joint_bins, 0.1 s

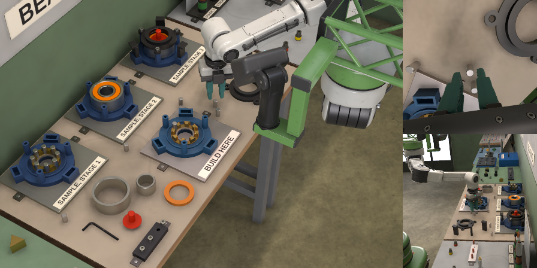R joints 71 93 -107 123 83 -74 -78, 760 -152 47, 0 0 -100, -77 -64 0, 25. Torso joints 405. Base. Camera 91 1066 1364, 35 -59 -73, -86 -51 0

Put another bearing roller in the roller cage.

128 126 126 127 126 129 128 67 128 128 128 128
